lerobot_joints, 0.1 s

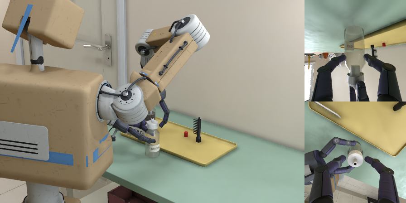R joints 135 30 -126 114 -64 28 -102, 373 -250 130, 0 0 -100, 2 -100 0, 48, tips 0 -33 146, 0 32 146. L joints 75 -7 -96 84 -18 -25 -7, 372 -247 75, 27 -84 -47, 95 31 0, 44, tips 0 30 146, 0 -31 146. Torso joints 416. Base. Camera -1236 -714 838, 90 26 -35, 28 -96 0
{"right_j1.pos": 134.8, "right_j2.pos": 29.7, "right_j3.pos": -126.3, "right_j4.pos": 113.5, "right_j5.pos": -63.7, "right_j6.pos": 27.8, "right_j7.pos": -102.4, "right_grip.pos": 38, "right_thumb_x.pos": 0.0, "right_thumb_y.pos": -32.7, "right_thumb_z.pos": 146.4, "right_index_x.pos": 0.0, "right_index_y.pos": 32.1, "right_index_z.pos": 146.1, "left_j1.pos": 75.2, "left_j2.pos": -7.5, "left_j3.pos": -96.2, "left_j4.pos": 84.4, "left_j5.pos": -17.8, "left_j6.pos": -25.0, "left_j7.pos": -6.8, "left_grip.pos": 35, "left_thumb_x.pos": 0.0, "left_thumb_y.pos": 29.8, "left_thumb_z.pos": 145.7, "left_index_x.pos": 0.0, "left_index_y.pos": -31.0, "left_index_z.pos": 146.2, "t1.pos": 416.1, "forward.pos": 0.0, "left.pos": 0.0, "turn_left.pos": 0.0}

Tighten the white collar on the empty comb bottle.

{"right_j1.pos": 134.9, "right_j2.pos": 29.7, "right_j3.pos": -126.3, "right_j4.pos": 113.4, "right_j5.pos": -63.8, "right_j6.pos": 27.9, "right_j7.pos": -102.5, "right_grip.pos": 38, "right_thumb_x.pos": 0.0, "right_thumb_y.pos": -32.7, "right_thumb_z.pos": 146.5, "right_index_x.pos": 0.0, "right_index_y.pos": 32.4, "right_index_z.pos": 146.1, "left_j1.pos": 75.2, "left_j2.pos": -7.5, "left_j3.pos": -96.2, "left_j4.pos": 84.3, "left_j5.pos": -17.8, "left_j6.pos": -25.0, "left_j7.pos": -6.8, "left_grip.pos": 24, "left_thumb_x.pos": 0.0, "left_thumb_y.pos": 2.2, "left_thumb_z.pos": 135.9, "left_index_x.pos": 0.0, "left_index_y.pos": 8.7, "left_index_z.pos": 129.7, "t1.pos": 416.0, "forward.pos": 0.0, "left.pos": 0.0, "turn_left.pos": 0.0}
